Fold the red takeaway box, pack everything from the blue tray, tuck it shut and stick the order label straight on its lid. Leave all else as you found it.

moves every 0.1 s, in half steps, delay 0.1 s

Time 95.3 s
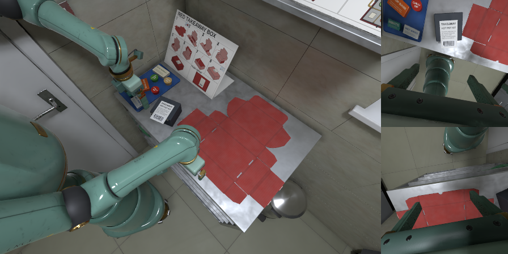C563 R484660292499600500426500568110e423610255 L436639353501600500574500433110e372562377

hold
Re506502490
R500498500e516504475
Re520504466
L499498498
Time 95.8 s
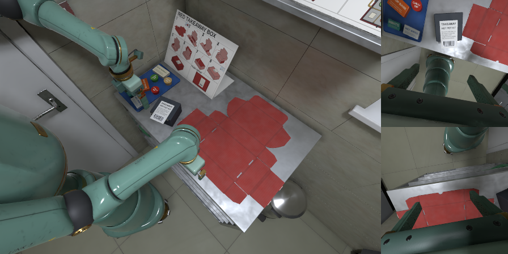C563 R484660292499600500426500568110e424610253 L436639353500600500574500433110e372562377

hold
R498500501
hold
hold
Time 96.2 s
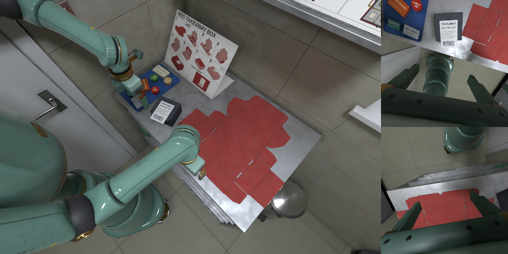C563 R484660292499600500426500568110e426610251 L436639353501600500574500433110e372562377

hold
B500499500
B500495501
B499490503
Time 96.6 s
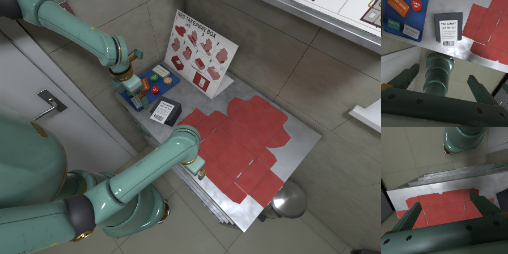C563 R484660292499600500426500568110e426610251 L436639352501600500574500433110e372562377

B499485504
B499481504
B499476506
B498472507
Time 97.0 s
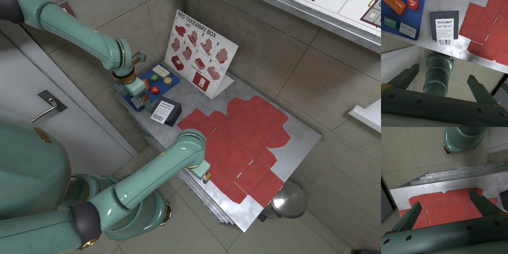C563 R489660288499600500426500567110e430610247 L440639348501600500575500434110e375562373

B498468508
B498464509
B498460510
B498457510
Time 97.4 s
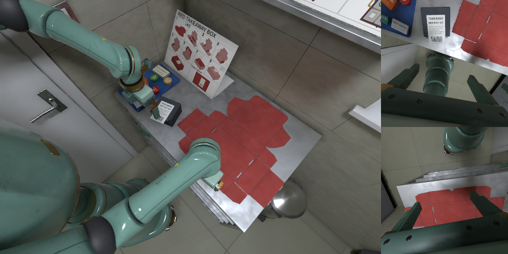C563 R498660281499600500424500565110e440610239 L448639340501600500577499436110e382562364

B497455511
B497451512
B497449512
B498448512
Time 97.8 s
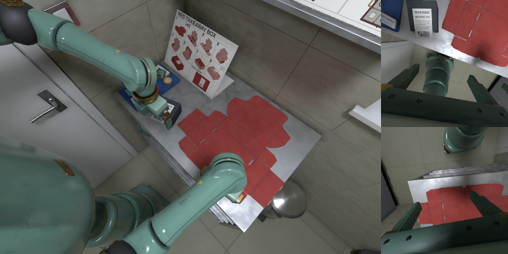C563 R511660272499600500422500563110e454610228 L459639329501600500579500438110e393562351

B497447513
B497446514
B497446514
B498446513
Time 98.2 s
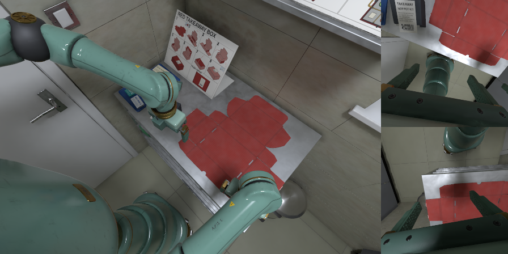C563 R527660261499600500420500559110e471610216 L473639317501600500581500441110e405562336

B497446513
B497447513
B497448512
B498451512
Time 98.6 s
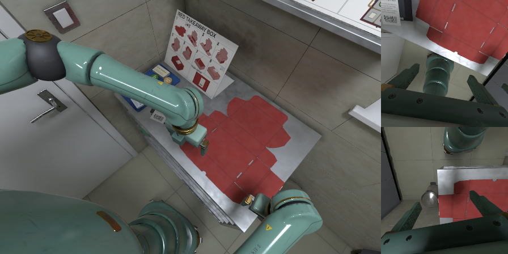C563 R543660251499600500417499556110e489610204 L487639305500600500583500444110e419562321

B498453512
B497455511
B497459510
B498462509
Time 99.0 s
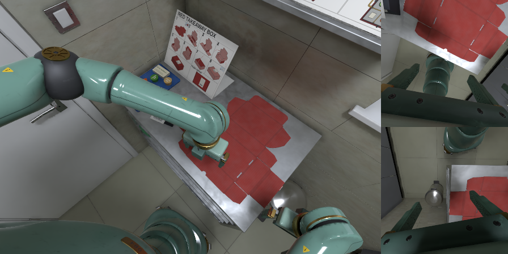C563 R558660244499600500416499554110e506610194 L500639295500600500585500447110e431562309

B498465508
B498469507
B499474507
B499478506
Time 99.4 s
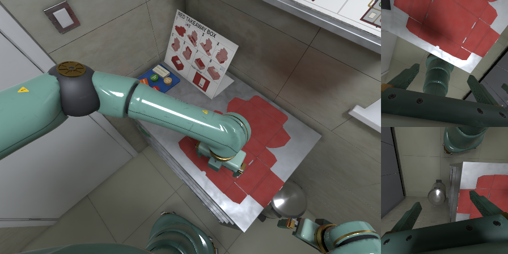C563 R568660238499600500414499552110e518610187 L509639288500600500586500449110e441562300

B499482504
B499488503
B500493502
hold
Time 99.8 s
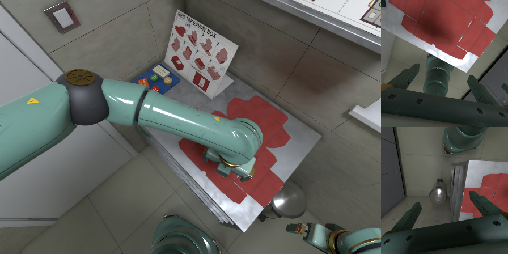C563 R573660235499600500414499551110e524610183 L514639285500600500587500450110e446562296

hold
hold
hold
hold
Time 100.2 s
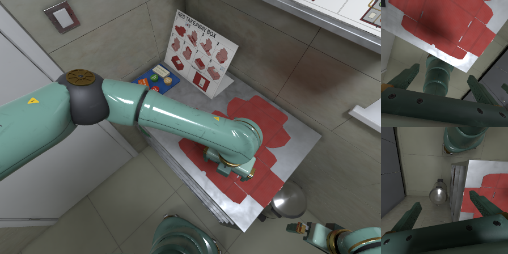C563 R573660236499600499414500551110e525610183 L514639285501600500587500450110e446562295

R500500500500500500460 L492476539505504497460
R500500500500500500460 L481452581513508495460
R498498501500500500460 L474438601515510494460
R497498499500500500460 L473438600515510494460
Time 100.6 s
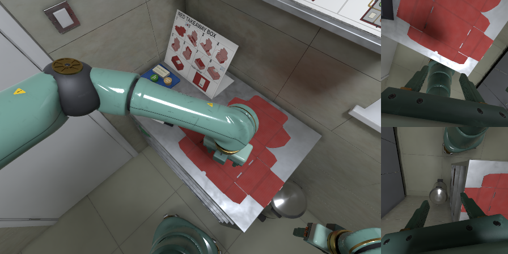C563 R573660236499600500414499551069e525610183 L512633295503600506585501447066e442559298

R499498498500500500460 L476440598515510494460
R501500497500500500468 L479440598517510493468
L479440598517510493500
L477438599517510493500
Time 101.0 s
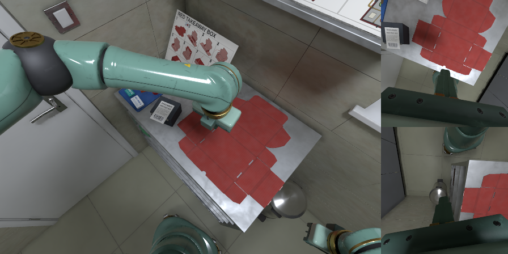C563 R573660235499600500414499551000e525610183 L506620316509598517581503441000e433551304

L476438598515510494500
L477438599514510492500
L478440597516510491500
L478438597517510493500
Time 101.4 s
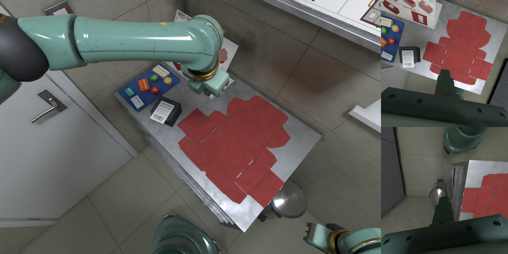C563 R573660236499600499414499551000e525610183 L501607337515595526576505436000e424546306

L479438598517510493500
L480442591515508494500
L486462558
L495484521504502498500
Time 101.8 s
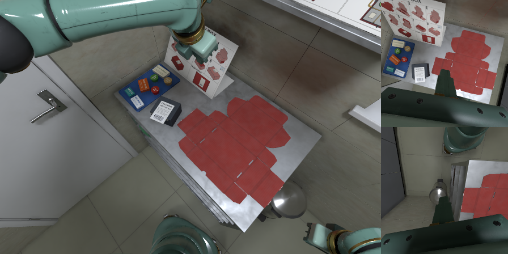C563 R573660236499600499414499551000e525610183 L497595356521591535572509432000e420542307

L500498500
hold
hold
hold
hold
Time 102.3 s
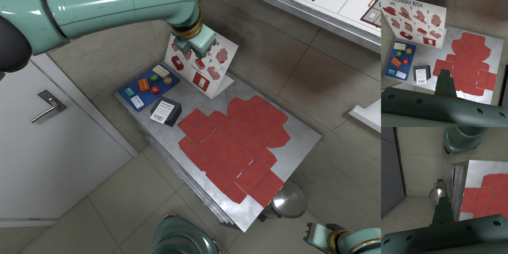C563 R573660236499600499414499551000e525610183 L496594357522591535572509431000e419542308

L501500497
hold
L499500498
hold
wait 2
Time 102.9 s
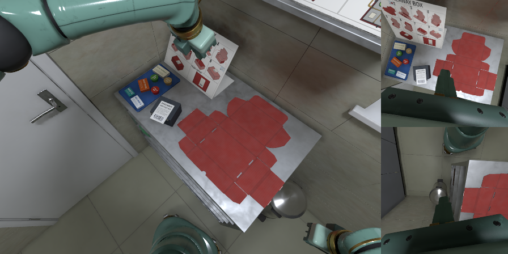C563 R573660236499600499414499551000e525610183 L496594357522591535572509431000e419542307

R504500500500498496500
R510500501498494492500
R518502504498490488500
R528502505495486482500
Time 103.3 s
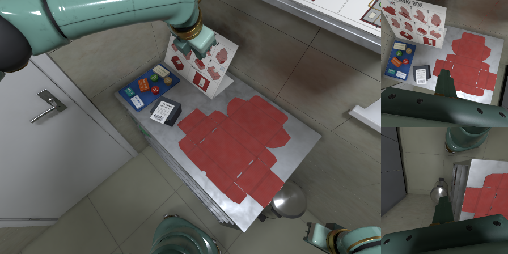C563 R575661236503600499412503548000e525610183 L496594357522591535572509431000e419542307

R534500508494480476500
R542498513492474470500
R549494519492470465500
R556490526492466461500
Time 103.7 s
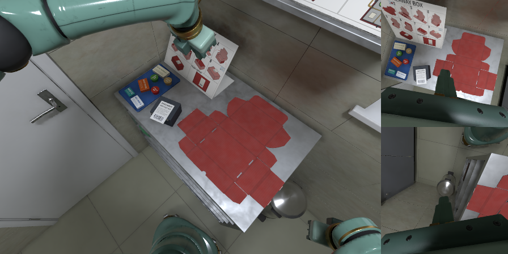C563 R583661238521598496408522533000e526610184 L496594357522591535572509431000e419542308

R559482536492462456500
R560474547491456450500e502498508
R556464560489450447500e500498509
R549456576490444444500e502498508
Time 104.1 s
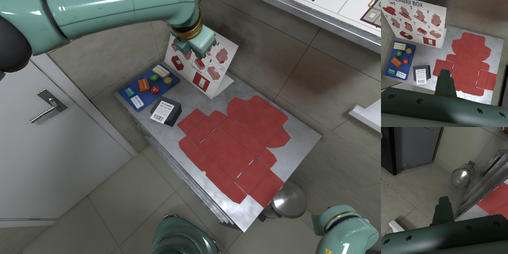C563 R595657247551586501414551505000e527610186 L496594357522591535572509431000e419542308

R539446591490438441500e504498507
R523440604489434440500e504498507
R504436619489428435500e504498507
R479434628489424435500e506498506
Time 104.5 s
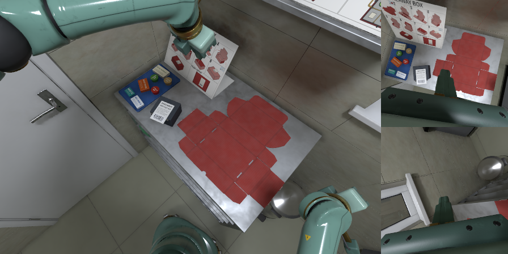C563 R602646266577559524449580468000e528609188 L496594357522591535572509431000e419542307

R449436635489418435500e506498506
R420440640487416436500e508496510
R390428652490410432500e513492520
R361386675497404424500e527482540
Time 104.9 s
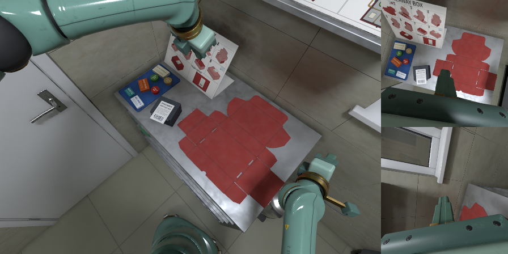C563 R590633295570528565514585449000e529608190 L496594357522591535572509431000e419542308

R335342685504400413500e539468563
R310326669510400406500e544456576
R296344631509402401500e544448576
R290372591507406398500e543442574
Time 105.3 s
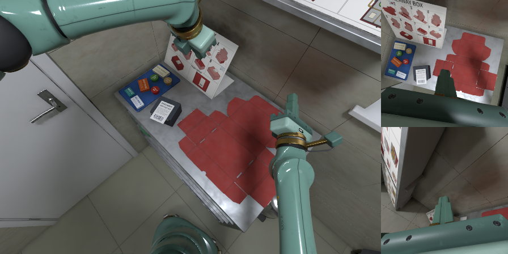C563 R555603330518496598584552487000e535602202 L496594357522591535572509431000e419542307

R300402551510412394500e543438570
R323444518507416393500e540434565
R351476495505420394500
R384502480504426395500
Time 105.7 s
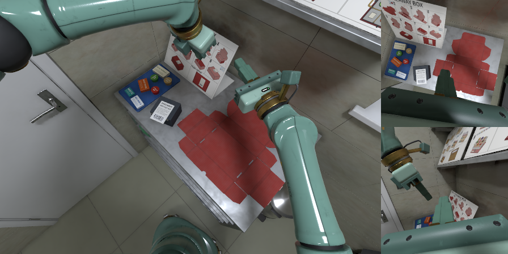C563 R516586340455501589587481545000e543590217 L496594357522591535572509431000e419542308

R422522470503432398500
R462534464500438402500
R497538461497444403500
R527536462495450409500
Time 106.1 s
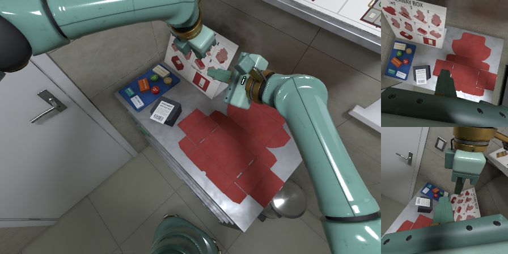C563 R502591334434542562526436572000e549575227 L496594357522591535572509431000e419542307

R550530466492456415500
R565522469491462422500
R574510473489468431500
R579502477488472438500
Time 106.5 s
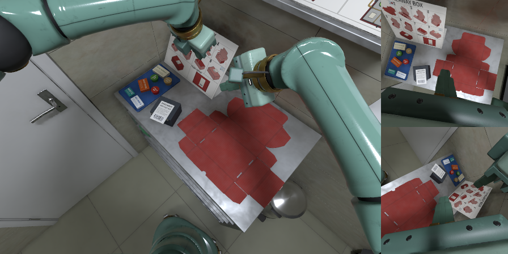C563 R512597327454578542467441573000e553562233 L496594357522591535572509431000e419542307

R573494480488476445500
R568488483490482453500
R558484486492486461500
R548486487492490470500
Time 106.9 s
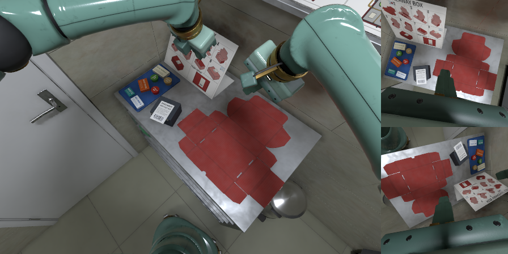C563 R527596324481593531437464569000e554552236 L496594357522591535572509431000e419542307

R532490492496494480500
R518494495498496488500
hold
hold
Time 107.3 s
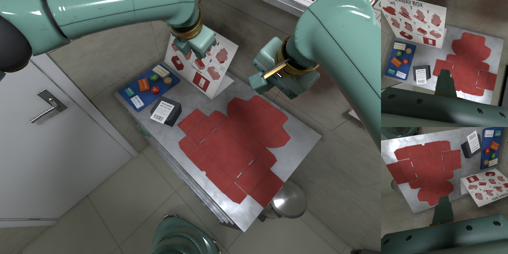C563 R533595323491595528430474567000e554548237 L496594357522591535572509431000e419542308

hold
hold
R499498498
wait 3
R499500498 L499500498
R499506498e498512501 L499506498e500506500
R499514498e497522499 L499514498e500518500
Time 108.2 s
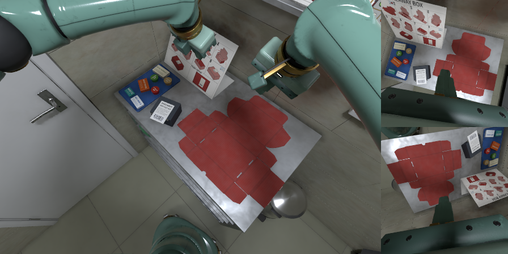C563 R533595323492596528430474567000e554548237 L496594357522591535572509431000e419542307

R499522498e498530501 L499522498e500530500
R500526500e498532501 L502528499e500538500
R500534500e498540501 L500534500e500544500
R500540500e498546501 L500540500e500548500
